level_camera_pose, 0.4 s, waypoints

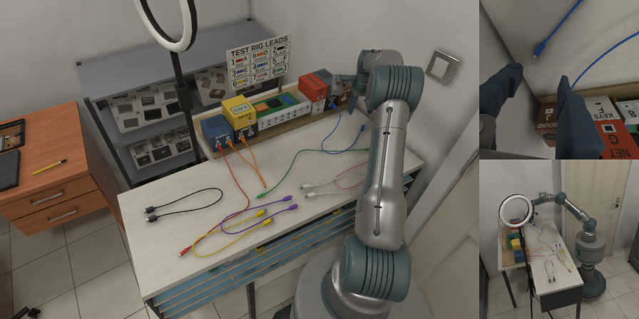R 416 789 988, 1 98 20, -100 -1 8, 60. Base. Camera 873, -4 73 68, 100 6 0
R604697497501598520400499508060 B500500500

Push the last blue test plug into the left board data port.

R611703492503600504417500555060
